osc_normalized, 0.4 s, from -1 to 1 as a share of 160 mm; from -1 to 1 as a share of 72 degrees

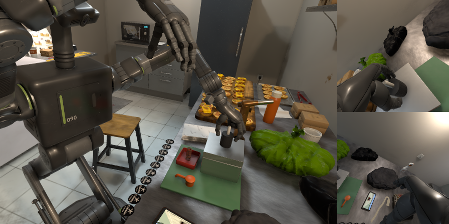R 435 45 501, 0 0 -100, 100 0 0, 96, tips 15 -12 123, 21 106 124, 4 106 125, -13 107 122, -28 104 102. L 511 360 171, 0 0 -100, -96 -29 0, 54, tips 15 -12 125, 24 -81 125, 6 -82 125, -10 -41 66, -21 -40 59. Base. Camera 716 -326 606, -53 71 -46, 78 62 7

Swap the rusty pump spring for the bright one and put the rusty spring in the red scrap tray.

[0.004, -0.002, -0.001, 0.000, 0.000, 0.000, -1.00, 0.000, 0.000, 0.000, 0.000, 0.000, 0.000, 0.000, 0.000, 0.000, 0.000, 0.000, 0.000, 0.000, 0.000, 0.000, 0.008, -0.006, 0.002, -0.001, -0.001, 0.655, -0.14, 0.000, 0.000, 0.000, 0.000, 0.000, 0.000, 0.000, 0.000, 0.000, 0.000, 0.006, -0.001, 0.002, 0.006, 0.009, 0.000, 0.000, 0.000]
